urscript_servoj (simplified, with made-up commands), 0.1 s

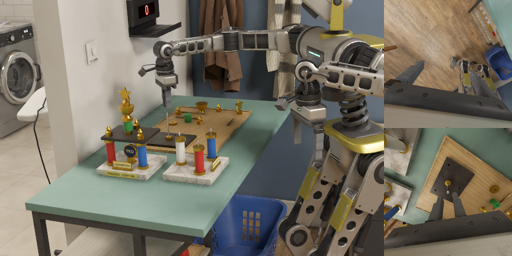R joints 82 54 -80 72 -95 91 11, 520 -388 160, 0 0 -100, 10 -100 0, 22. L joints 122 88 -111 128 97 -98 40, 308 351 229, 0 0 -100, 0 -100 0, 110. Torso joints 414. Base. Camera 937 1616 793, -23 -91 -34, -96 26 -5
right: servoj([1.4279, 0.9476, -1.4030, 1.2490, -1.6654, 1.5914, 0.1977])
right: rq_move(203)
left: servoj([2.1250, 1.5424, -1.9371, 2.2358, 1.7007, -1.7077, 0.7003])
left: rq_move(0)
set_torso([0.414])
set_base([0.000, 0.000, 0.0000])

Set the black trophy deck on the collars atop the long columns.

right: servoj([1.4215, 0.9484, -1.4042, 1.2507, -1.6682, 1.5828, 0.1994])
set_base([0.000, 0.000, -0.0003])
